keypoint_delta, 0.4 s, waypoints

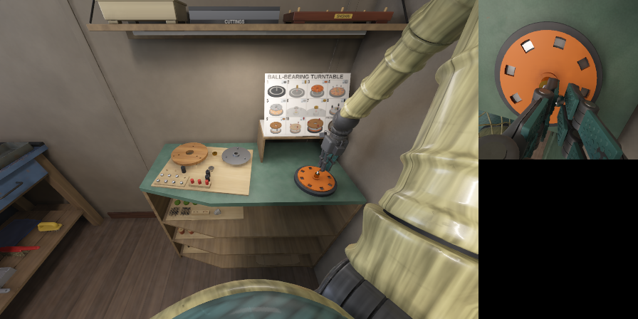R 399 506 583, -2 100 0, 100 2 5, 11. Camera 614, 0 63 78, 100 0 0

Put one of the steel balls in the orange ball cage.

R547531500512501500491500499
